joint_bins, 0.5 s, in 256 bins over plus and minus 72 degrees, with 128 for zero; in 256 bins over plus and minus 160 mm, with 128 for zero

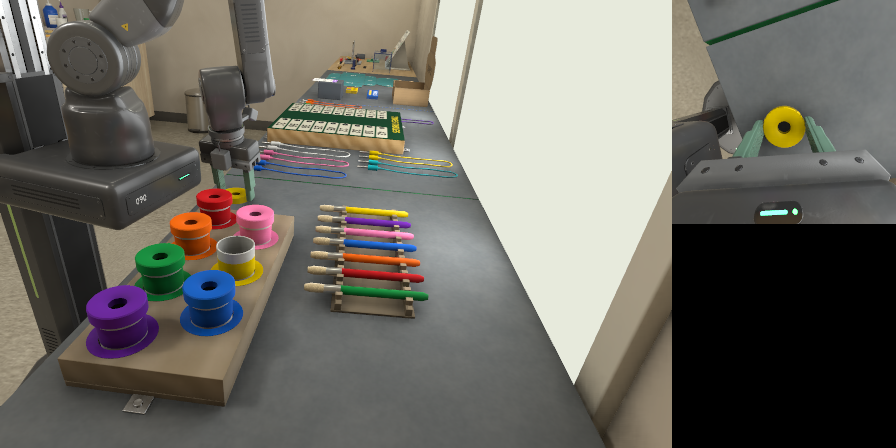R joints -24 47 126 75 10 -141, 261 108 16, 0 17 -98, 100 0 0, 58. Torso joints 458. Camera 693 -635 382, -23 86 -46, 95 30 7

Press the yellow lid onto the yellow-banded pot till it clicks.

117 109 134 76 133 192 99 128
